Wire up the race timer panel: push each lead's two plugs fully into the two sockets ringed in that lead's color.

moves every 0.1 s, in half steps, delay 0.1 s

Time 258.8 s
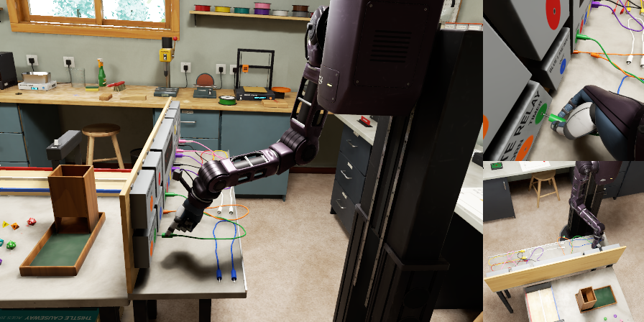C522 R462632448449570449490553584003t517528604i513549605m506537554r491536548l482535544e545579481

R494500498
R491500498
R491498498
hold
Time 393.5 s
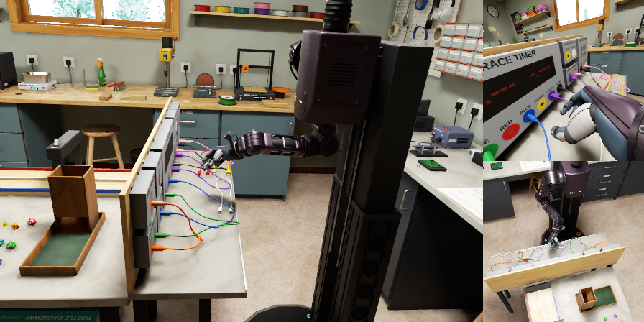C522 R476618531430567475467500594014t513521604i513558605m505537563r492534555l482533550e579593540

R500500484 B501493500
R502500486 B501494500
R499500486e497502500 B500495500
R501500487e496502502 B500495500
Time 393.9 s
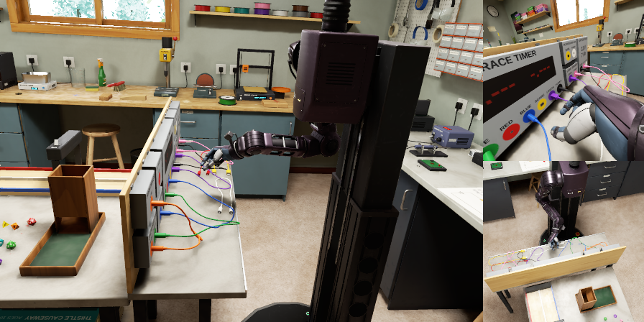C522 R476618531430567475467500594014t513521604i513558605m505537563r492534555l482533550e579594540

R499500492e499502499 B500496500
R500500494
R498500493 B500498500
hold
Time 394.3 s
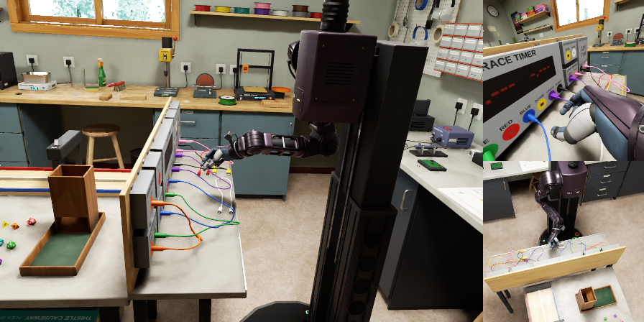C522 R476618531430567475467500594014t513521604i513558605m505537563r492534555l482533550e578594542

hold
hold
hold
hold
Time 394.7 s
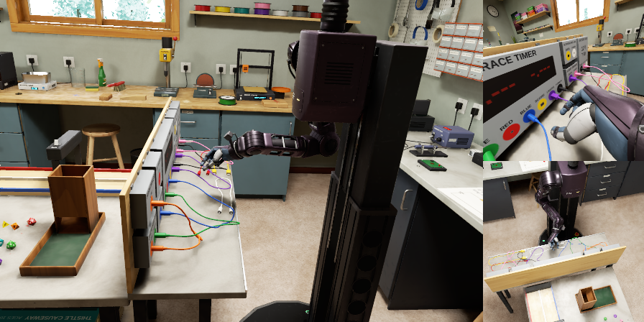C522 R476618531430567475467500594014t513521604i513558605m505537563r492534555l482533550e578594542

B500497500
B500489500
B500480500
B500471499
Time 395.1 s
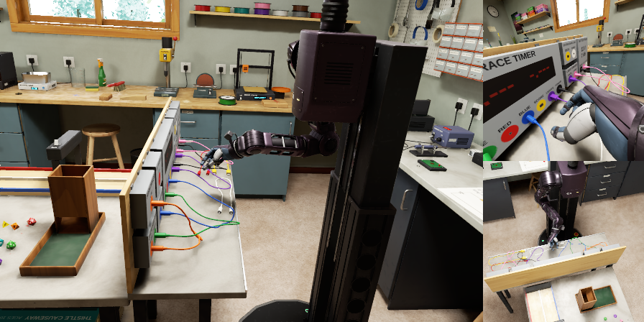C522 R476618533430567476467500594014t513521604i513558605m505537563r492534555l482533550e578594543

B501463499
B501456499
B501450499
B500445499
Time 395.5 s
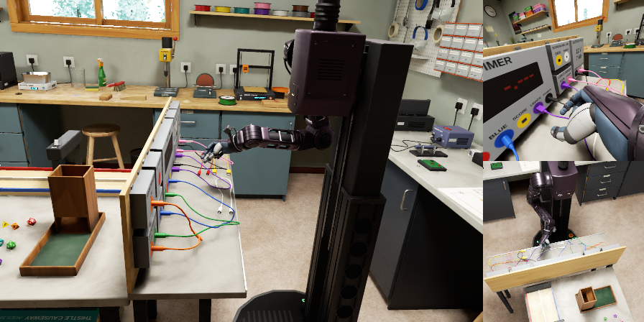C522 R474618550430567476467500594014t513521604i513558605m505537563r492534555l482533550e577594558

B500441499
B501438499
B501437499
B501437499
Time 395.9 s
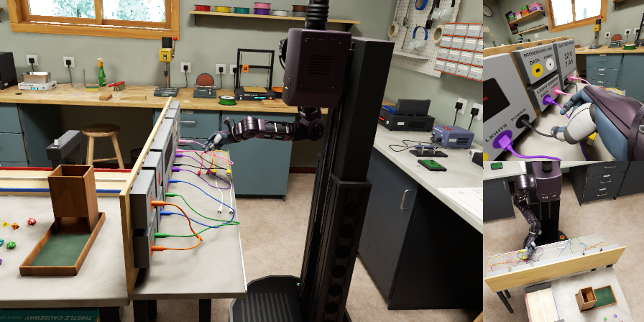C522 R473618576430567476467500595014t513521604i513558605m505537563r492534555l482533550e575594583

B500438499
B501442499
B501444499
B501450499
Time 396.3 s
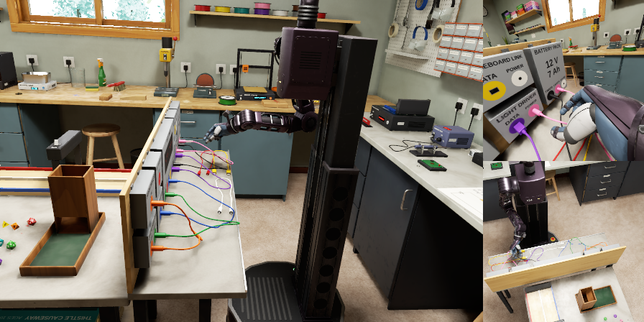C522 R471618603429567476468500595014t513521604i513558605m505537563r492534555l482533550e573594610

B500456500
B500464500
B500471500
B500480499
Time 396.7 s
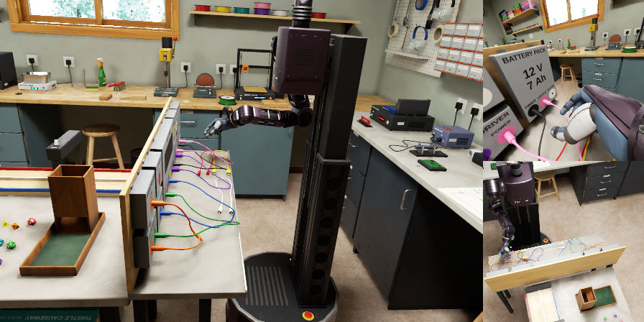C522 R469618621429567476468500595014t513521604i513558605m505537563r492534555l482533550e572594629

B500489500
hold
hold
hold
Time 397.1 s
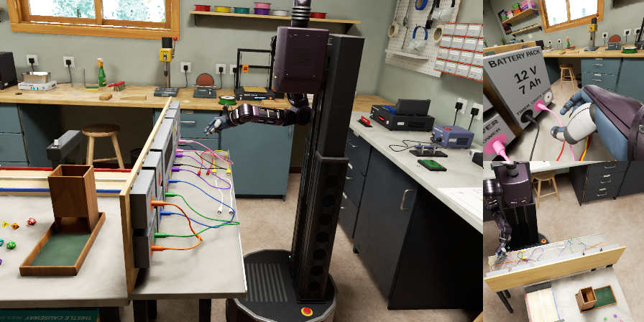C522 R469618625429567476468500595014t513521604i513558605m505537563r492534555l482533550e572594634

hold
hold
R501502493501494499500e500498516
R505502483503486497500e498496530
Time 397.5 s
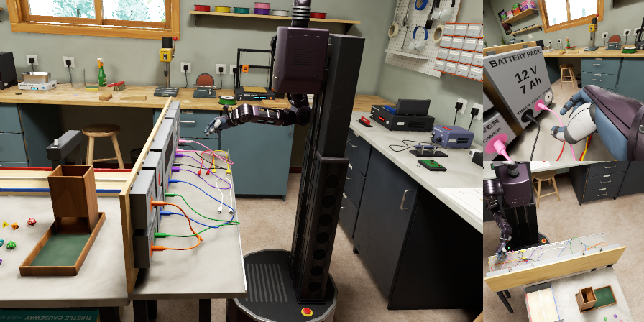C522 R469618625430567476468500595014t513521604i513558605m505537563r492534555l482533550e572594634

R510504471503476497500e500492540
R512508462504468496500e501490544
R513510458507462495500e499490547
R513510455507460495500e493490547
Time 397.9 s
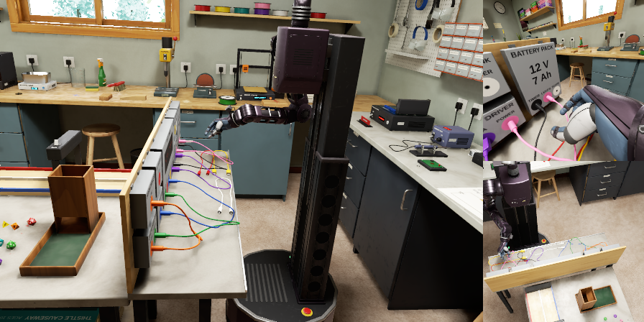C522 R471619618437569466451499587014t513521604i513558605m505537563r492534555l482533550e572593641

R513508455507460495500e487488548
R513508455505460494500e482488548
R513510455505462494500e477490547
R513510455505462494500
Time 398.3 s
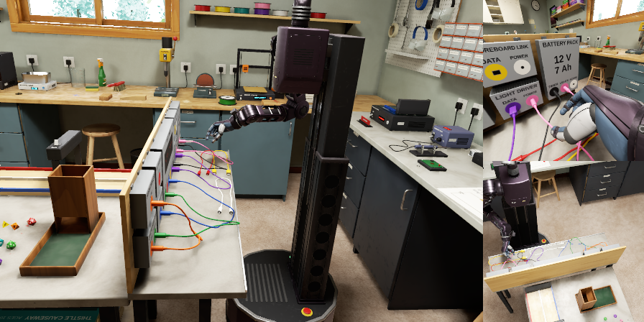C522 R475621609450573453429497571014t513521604i513558605m505537563r492534555l482533550e570591650

R514510454508460494500
R514508454508460494500
R514508454505460494500
R513510455505460494500
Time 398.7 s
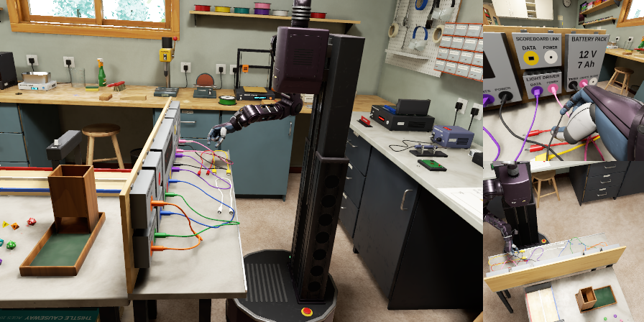C522 R478623600467577446413497550014t513521604i513558605m505537563r492534555l482533550e564590658

R512514457505460494500
R510520458505460494500
R508530464507460495500
R507540471505460497500
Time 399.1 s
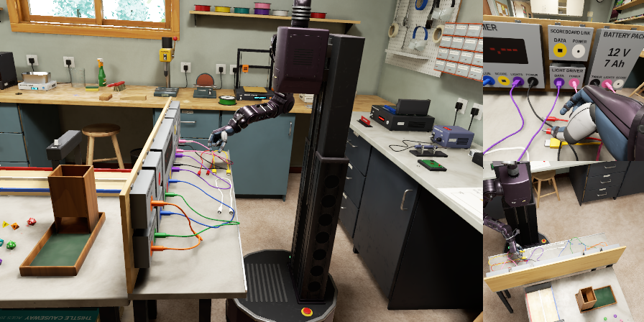C522 R481627592485580442403499524014t513521604i513558605m505537563r492534555l482533550e555588663

R502552480505464497500
R499556489504470498500e451490516
R498546493503478500500
R500530497503486500500
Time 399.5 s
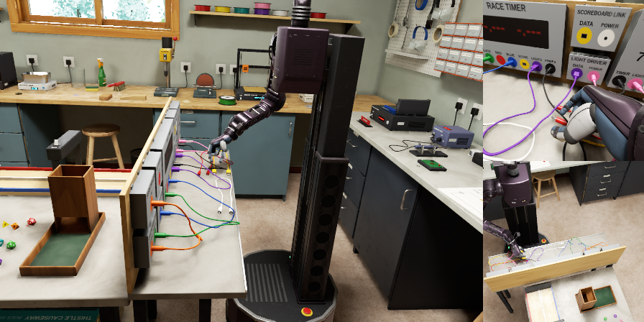C522 R482637588500582443400500501014t513521604i513558605m505537563r492534555l482533550e545587667

R500516497501492499500
R500506497
hold
hold
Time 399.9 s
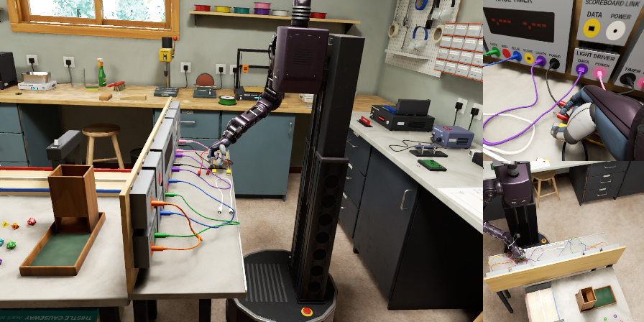C522 R482640588503583444400500496014t513521604i513558605m505537563r492534555l482533550e541586667

hold
R498510496501498501500
R498518493
R498524493
R500526494500498500500
R500528497
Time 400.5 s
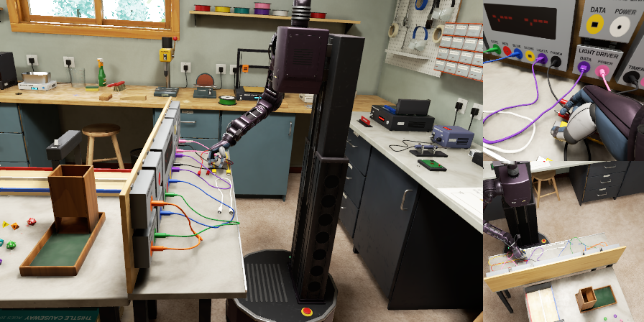C522 R482643587503583445400500495014t513521604i513558605m505537563r492534555l482533550e541587666

R499526499
R499524501
R499520501
R500512500
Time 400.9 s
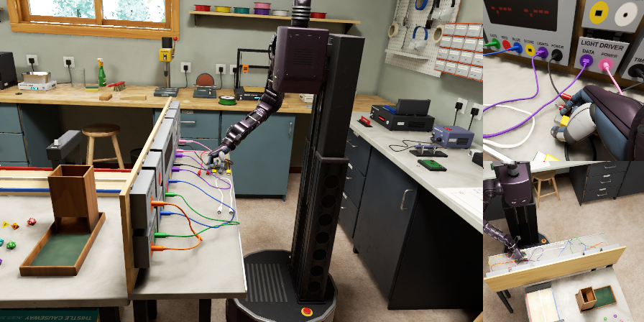C522 R482648587503583444400500494014t513521604i513558605m505537563r492534556l482533550e541589664

hold
Rt499501500m500500499
Rt499507499i500494499m500500498r500500499l500500499
Rt500513497i501489497m500500497r500500497l500500498
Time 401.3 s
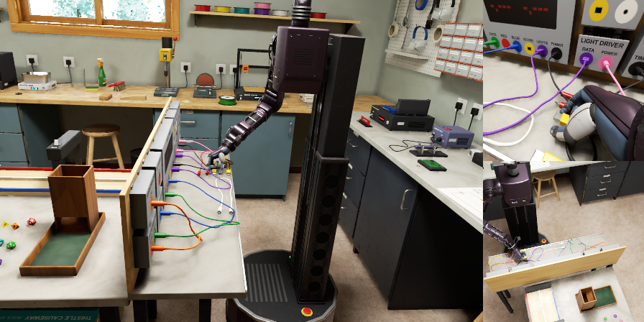C522 R482649588503583444400500494013t514521604i513558605m505537563r492534556l482533550e541589664

R500506500t500515496i502486496m500500497l501500498
R498504506t499509497i501492498m500500497l501500498
R495502512t498499500i500502501m500500497r500500498l501501498
R494502516t498495502i499506502r500500498l500500498
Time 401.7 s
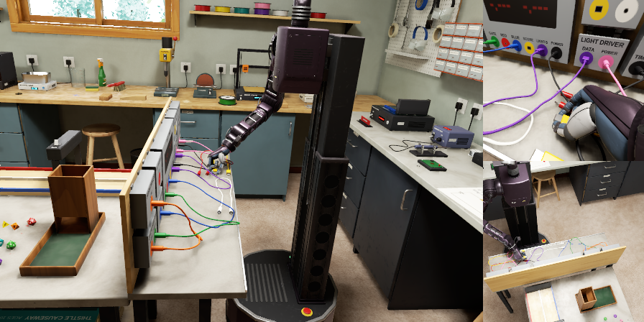C522 R482649588503583444400500494002t515529603i514550603m505537559r492534553l483533548e541589664

R494502516t498496501m500500499l500500499
R495502514i499504501m500500502r500500501l500500501
R495504512
hold
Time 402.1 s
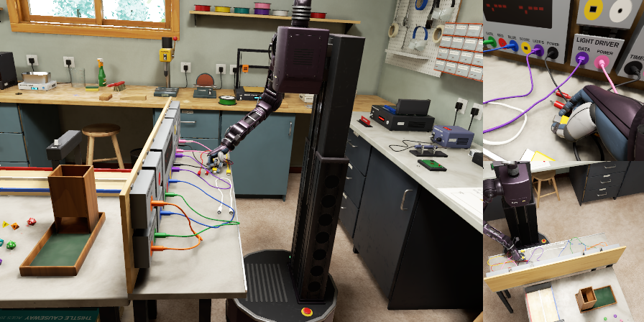C522 R481649591503583444400500494007t515525604i514553605m505537558r492534552l482533546e540587666

R499504504t498500500i499501500m500500502r500500502l500500502
hold
hold
hold
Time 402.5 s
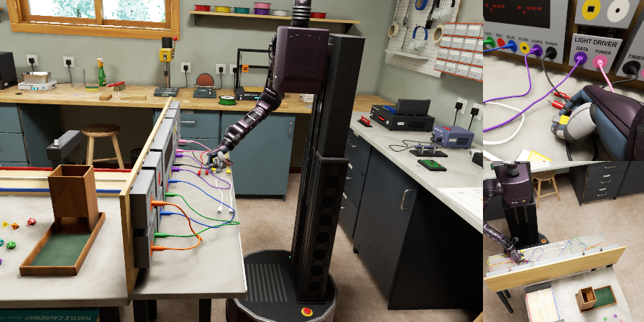C522 R480649592503583444400500494008t515525604i514554605m505536560r492534554l482533549e540587666

R500494500
R500486503
R499482510m500500501
R500488518500496500500
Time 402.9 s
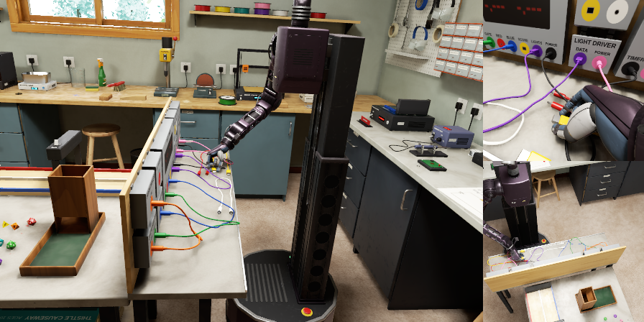C522 R480648592503583444400500494008t513525604i513554605m505537560r492534554l482533549e540587667

R500500521500494500500t500496501i500503501m500500502r500500501l500499501
R498508520500492500500
R498516511i500502500
R499518501
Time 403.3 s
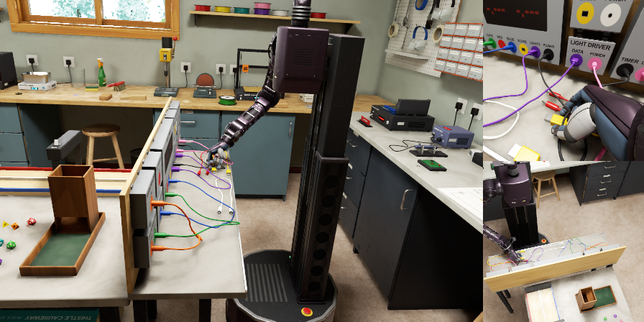C522 R480647596505583445400500491012t513523605i513557606m505536562r492534555l482533550e539584671

hold
R501506499t498500499i499500500
hold
hold
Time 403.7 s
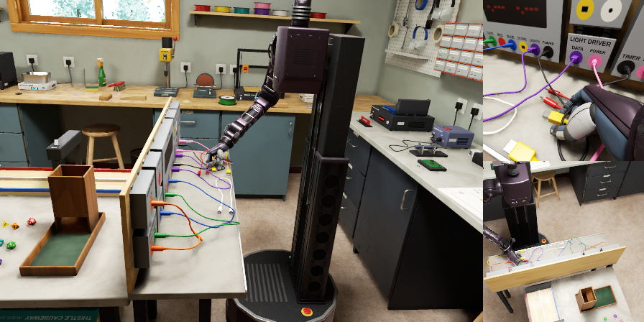C522 R480649597506583444401500490012t515522605i513557605m505536563r492534555l482532550e538584671

Rt497499500
R500506497t498503500i500496500
R497506497
R496506496t499504500i500496500
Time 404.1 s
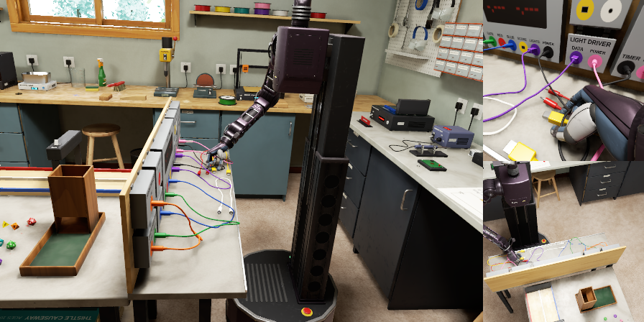C522 R480649596505583444401499490012t514522604i513556605m505536562r492534555l482532550e538584671

Rt499505500i500495500
Ri500495500
Rt498505500i500495500
R503504497t499505500i501494500
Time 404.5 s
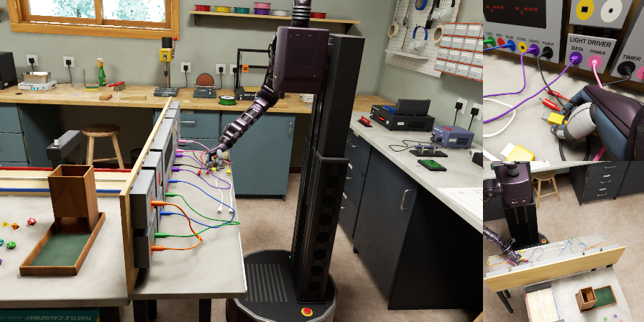C522 R479649596505583444401499490008t514524605i513553606m505536562r492534555l482532550e538584671

R504494496501504499500t499506500i500499500
R504480496501508499500t499506498i501493498
R504462493500518500500t500512496i502486496m500500498r500500499l500501499e530504500
R505456494500528500500t500513496i502485496m500500497r500500497l501500498
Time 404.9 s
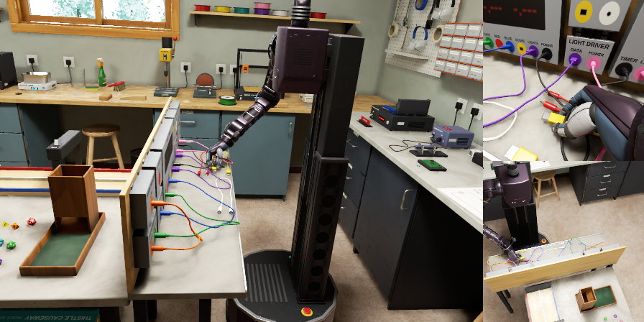C522 R480646596504583445400500493006t513526605i513552606m505537563r492534555l482532550e539584670

R507460493500536500500t500510498i501489497
R507466493500540500500m500500497l501500498
R504470493500540500500t501511497i502488496r500500498l500500498
R504472493501542501500t501514496i502487496m500500497r500500498l500500498
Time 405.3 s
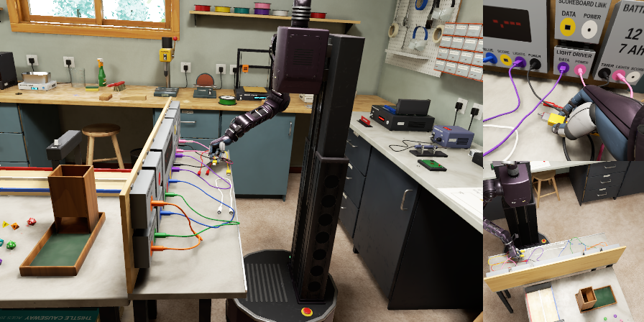C522 R481638595490583445402500518006t512526605i513551606m505537559r492534552l483533548e550587666

R504474493501542501500t501515495i502485495r499500498l500500498
R505476494500540500500t502517495i503484494m500500497r499500498l500500498e549518439
R504480493500530500500t501518494i503482493r500500498
R501486496500520500500t501515496i502485495m500500498r500501498l500501498
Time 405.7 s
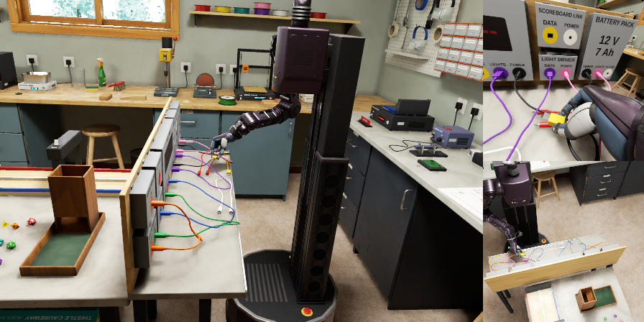C522 R481633594475583450410500544005t513526605i513551606m505537556r491534550l482533545e561592654

R500494497500510500500t501510497i502490497m500500498
Rm500501499
Rr500501500l500501500
hold
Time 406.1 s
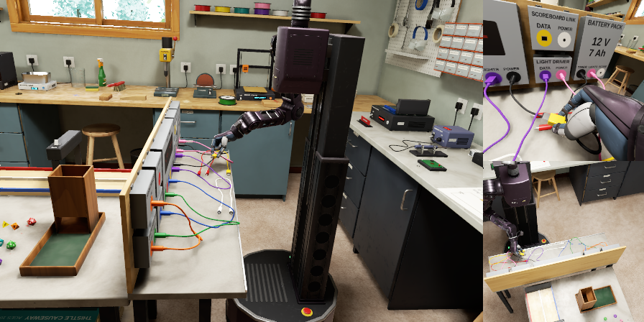C522 R481632594472583452414500550006t512526605i513551606m506537554r492535548l482534544e564593649

hold
R500494497
R500484497e501484499
R500468497e501466499
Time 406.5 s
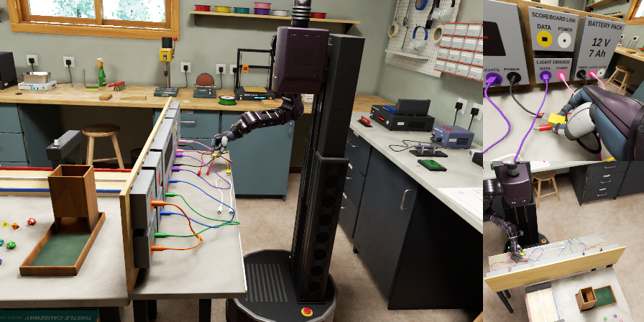C522 R481631594472583452413500550006t512526605i514551606m505538554r492535549l482535544e564593649

R499456499e500454500
R499444499e499454501
R499448499e499456501
R500450497e500456500
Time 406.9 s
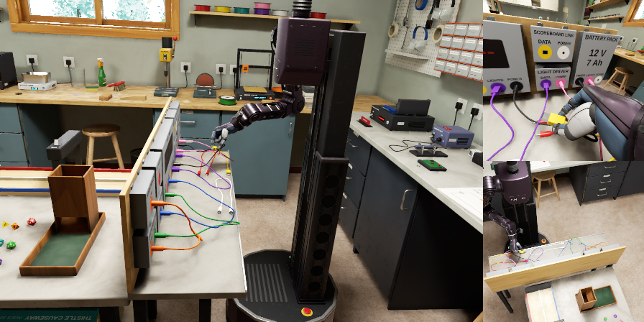C522 R481622594472583452413500550006t512526605i514551606m505538554r492535549l482535544e564585649

R500456497e500456500
R500456497e500456500
R499458499e500456500
R499458499e500456500
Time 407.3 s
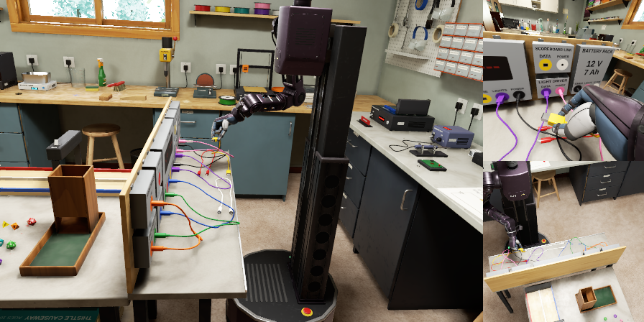C522 R481612594472583452413500550006t512526605i514551606m505538554r492535549l482535544e564577649

R499458499e500456500
R500458497e500456500
R500462497e500456500
R500474497e500462500
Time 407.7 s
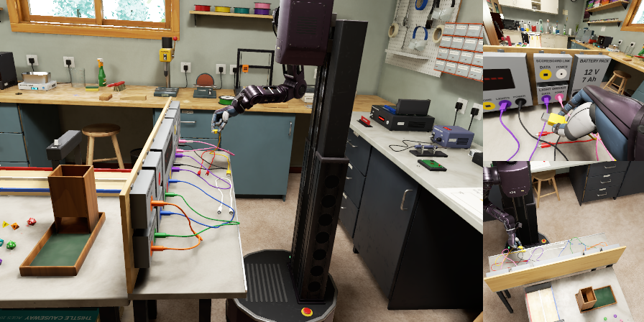C522 R481604594472583452413500550006t512526605i514551606m505538554r492535549l482535544e564568649

hold
hold
hold
hold
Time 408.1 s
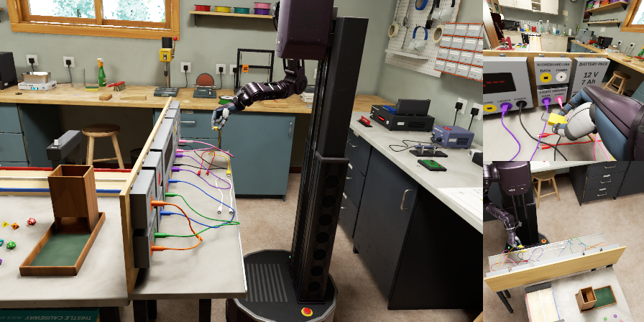C522 R481602594472583452413500550006t512526605i514551606m505538554r492535549l482535544e564563649

hold
R499500499
R499500501 B500501500
B500502500
R499500504 B500503500
R500500506 B500504500
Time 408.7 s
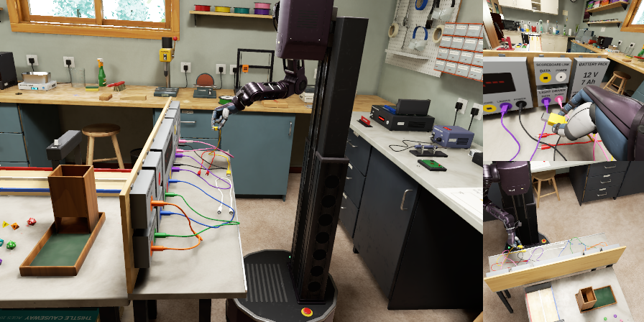C522 R481602594472583452413500550006t512526605i514551606m505538554r492535549l482535544e564563649

R499500510 B500505500
R499500510 B500506500
R497500513 B500507500
R498500514 B500508501
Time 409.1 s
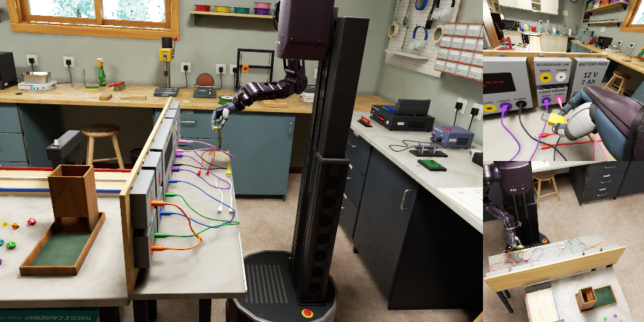C522 R481602594472583452413500550006t512526605i514551606m505538554r492535549l482535544e564562649

R498500517 B500509501
R498500520 B500510500
R497500521 B499510500
R497500521 B499511500
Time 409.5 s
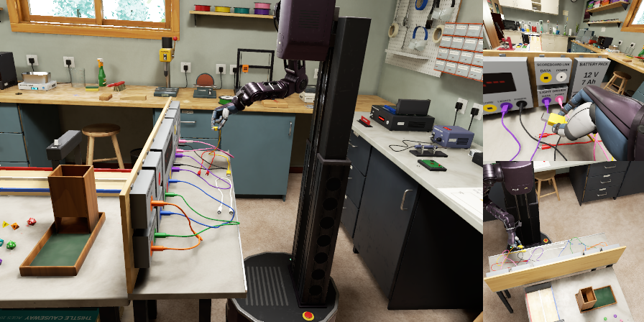C522 R481602594472583452413500550006t512526605i514551606m505538554r492535549l482535544e565561648

R497498524 B500512500
R499498526501502501500 B500513500
R496500526 B500514501
R496500529t502511498m500500501e496484529 B500514501
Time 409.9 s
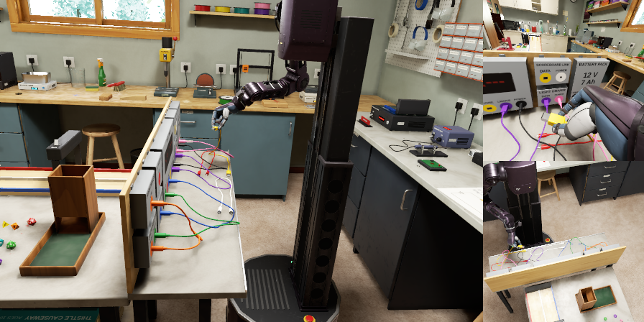C522 R481602594472583452414500550006t512526605i514551606m505538554r492535549l482535544e565559647

R496500531 B500515501
R496500531 B499515500
R498502533 B499516500
R498500533 B500516500
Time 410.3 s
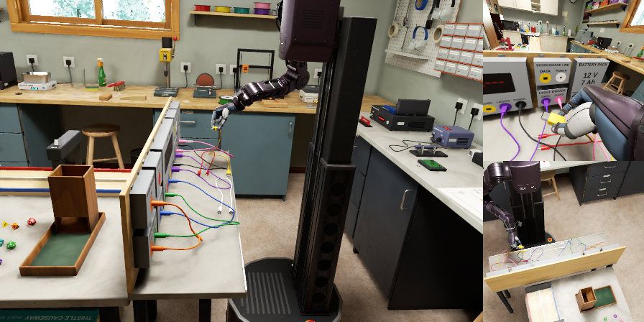C522 R481602594471583452414499550006t513526606i514551606m506538555r492535549l482535544e565556646

R496498534 B500517501
R496500534 B500517501
R496500534 B500517501
R497500537 B500517500
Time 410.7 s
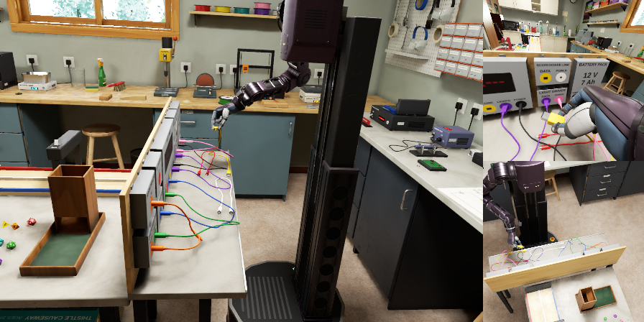C522 R481602594471583452414499550006t513526606i514551606m506538555r492535549l482535544e566552644

R497500537 B499518500
R498500536 B499518500
R498500536500502500500e495476530 B500517501
R497500537e493476529 B500517501
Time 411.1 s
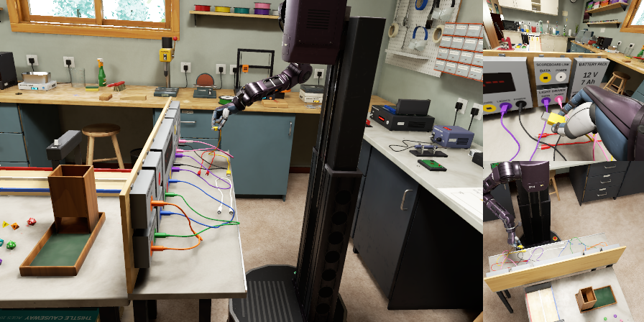C522 R481602594472583452413499550006t513526606i514551606m506538555r492535549l482535544e567548642

R495500539 B500517501
R495500536 B500517500
R498500533 B500517500
R498500533 B499517500
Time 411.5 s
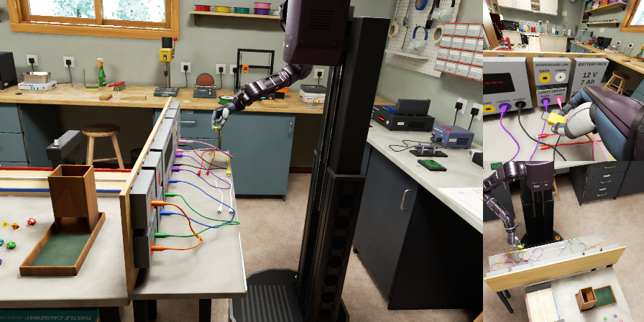C522 R481602594471583452414500550006t513526606i514551606m506538555r492535549l482535544e566544640

R498500533 B499516501
R496498531 B500515501
R496500531 B500515501
R496500529 B500515500
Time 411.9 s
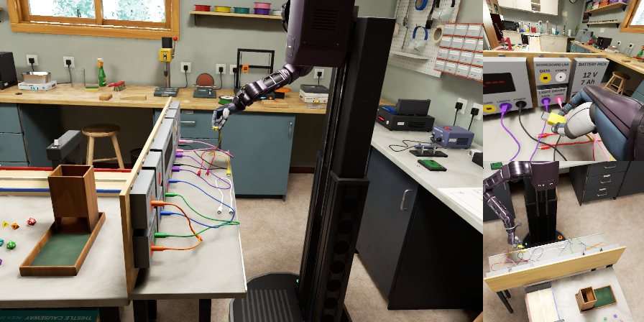C522 R481602594471583452414499550006t513526606i514551606m506538555r492535549l482535544e567540636

R496500529501502499500 B500514500
R497498527 B500513500
R499500526 B499513501
R499500526 B499512501
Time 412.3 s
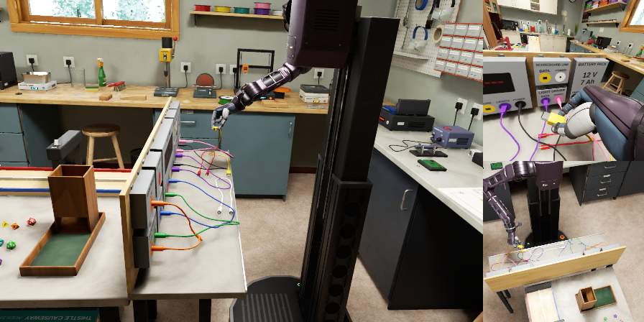C522 R481602594471583452414500551006t513526606i514551606m506538555r492535549l482535544e567537633

R497500521 B500511500
R498500520 B500510500
R497500519 B500509500
R498500517 B500509500
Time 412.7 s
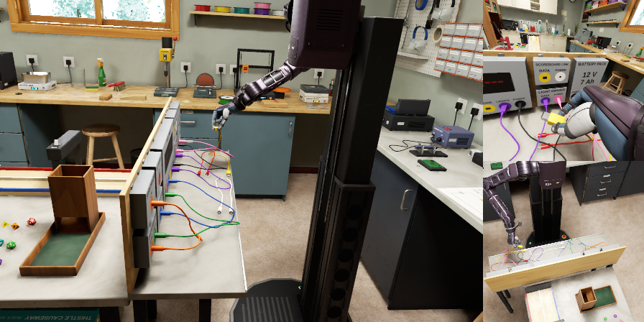C522 R481602594471583452414500551006t513526606i514551606m506538555r492535549l482535544e567534630

R498500514 B500508500
R498500511 B500507500
R498498509 B500505501
R499500507 B500504500
